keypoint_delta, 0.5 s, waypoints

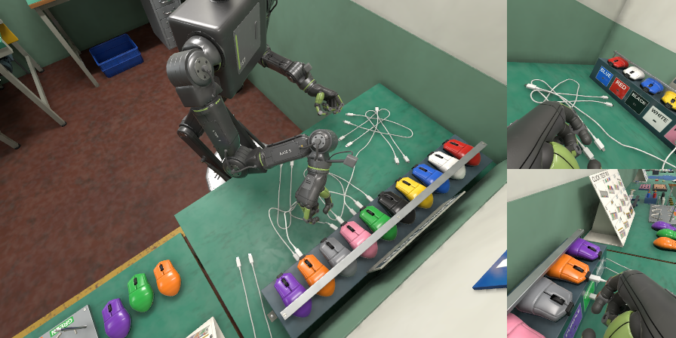R 162 707 223, 39 80 -46, -77 0 -64, 10, tips 17 30 107, 17 65 108, 7 44 74, -10 40 66, -22 39 60. L 261 760 647, 13 48 -87, -99 0 -14, 10, tips 17 -29 106, 17 -65 108, 6 -43 74, -10 -40 66, -21 -39 59. Base. Camera 855, -5 87 48, 100 5 0

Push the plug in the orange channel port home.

R496498504502498498502498498t500499500i500500500m500500500r500500500l501500499 L497499503496499499505499500t500501500i500500500m500500500r500500500l501500499 B508498521
